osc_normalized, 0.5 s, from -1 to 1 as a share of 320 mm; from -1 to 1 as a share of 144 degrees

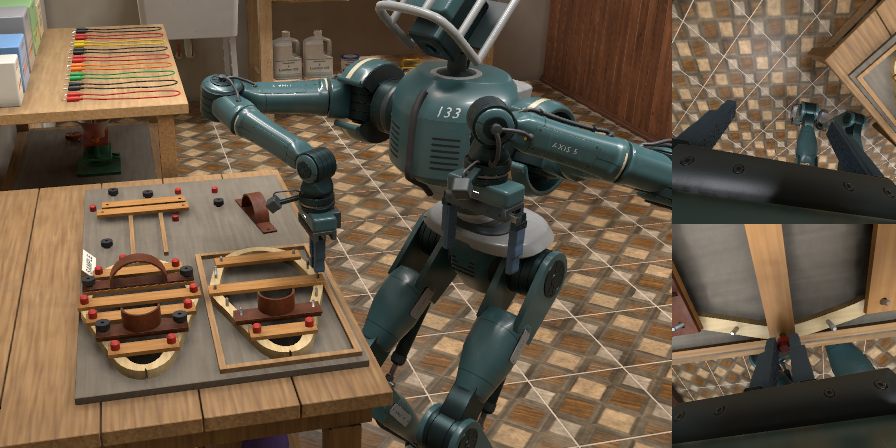R 314 -96 72, 0 1 -100, -44 -90 -1, 15. L 380 342 274, 0 0 -100, 0 -100 0, 110. Base. Camera 1371 1055 855, -63 -66 -41, -72 69 0

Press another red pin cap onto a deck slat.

[0.002, 0.001, -0.029, 0.000, 0.000, 0.000, 1.00, 0.000, 0.000, 0.000, 0.000, 0.000, 0.000, -1.00, 0.000, 0.000, 0.000]
